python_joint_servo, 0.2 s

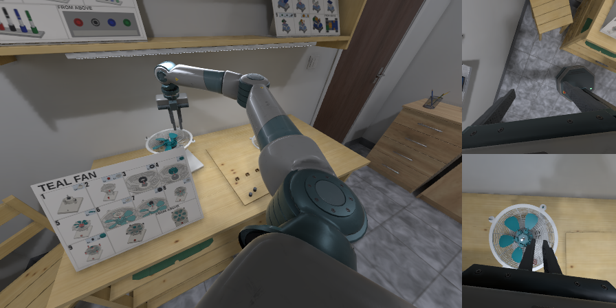R joints 99 54 -92 76 -92 89 58, 711 -483 208, 15 -6 -99, -59 -81 -4, 19. L joints 14 116 5 111 121 -98 21, 378 533 385, 0 0 -100, 0 -100 0, 128. Torso joints 671. Base. Head -56 40. Camera 103 -69 606, 43 -63 -64, -83 -56 0
right.servo_j([1.723, 0.939, -1.609, 1.325, -1.612, 1.556, 1.018])
right.gripper.move(0.019)
left.servo_j([0.247, 2.026, 0.084, 1.929, 2.114, -1.717, 0.362])
left.gripper.move(0.128)
torso.move(0.671)
base.move(0.000, 0.000, 0.000)
head.move(-0.971, 0.699)

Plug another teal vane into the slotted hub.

right.servo_j([1.728, 1.135, -1.599, 1.503, -1.545, 1.543, 0.577])
left.servo_j([0.244, 2.028, 0.086, 1.926, 2.116, -1.717, 0.360])
torso.move(0.670)
